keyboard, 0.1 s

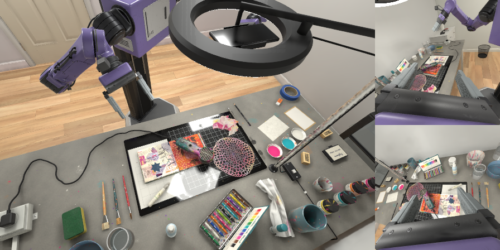R -133 458 379, 55 63 -54, -78 17 -60, 94. L 243 466 790, -63 24 -73, -61 42 67, 94. Camera 821, 5 83 56, 100 -6 0

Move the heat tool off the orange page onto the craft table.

R> d13 f16 w1 q1 j1
